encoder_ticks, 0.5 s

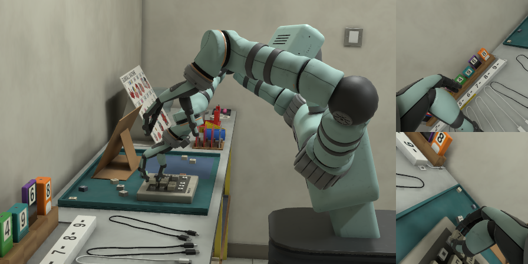R joints 130 60 -118 119 -136 62 -99, 549 -126 67, 0 0 -100, 100 2 0, 16, tips 13 26 104, 18 54 105, 4 54 105. L joints 52 130 -8 115 140 -81 54, 439 350 316, 0 0 -100, -100 0 0, 81, tips 13 10 103, 18 -89 104, 3 -90 105. Torso joints 136. Base. Camera 278 1694 616, 8 -97 -22, -100 -9 3
3529,2732,710,3405,503,2759,927,16,13,26,104,18,54,105,4,54,105,2643,3521,1952,3352,3645,1125,2666,81,13,10,103,18,-89,104,3,-90,105,136,0,0,2048

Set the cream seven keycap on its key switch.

3507,2719,708,3406,465,2770,968,1,15,35,102,18,49,104,4,52,104,2644,3522,1951,3353,3645,1125,2666,81,13,10,103,18,-89,104,3,-90,105,136,0,0,2048
